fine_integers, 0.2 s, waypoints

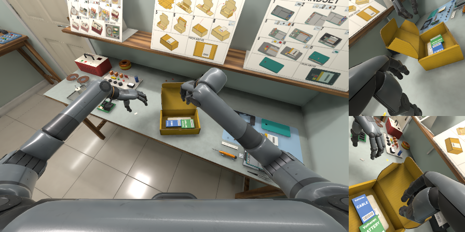R 558 -61 994, 4 1 -100, 87 48 4, 10, tips 17 34 124, 25 60 125, 6 60 124, -14 61 121. L 592 207 907, 7 -16 -99, -44 88 -17, 78, tips 17 0 124, 28 -94 125, 6 -94 125, -17 -94 121. Base. Head 0 54. Camera 123 0 1470, 58 0 -81, 0 -100 0
55846,-6069,99382,15837,26820,446,950,1722,3400,12380,2468,6011,12467,560,5990,12448,-1379,6054,12076,59248,20710,90718,-7092,30115,-2628,7770,1689,39,12390,2784,-9360,12506,560,-9401,12457,-1682,-9414,12122,0,0,0,3,9504

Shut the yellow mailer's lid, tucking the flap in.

58026,-4265,101900,17583,25433,676,938,1712,3465,12376,2497,5962,12466,560,5962,12453,-1398,6058,12074,59254,20712,90684,-7118,30103,-2614,7839,1723,6,12410,2787,-9367,12503,560,-9380,12489,-1680,-9421,12117,2,-2,2,-1,9503
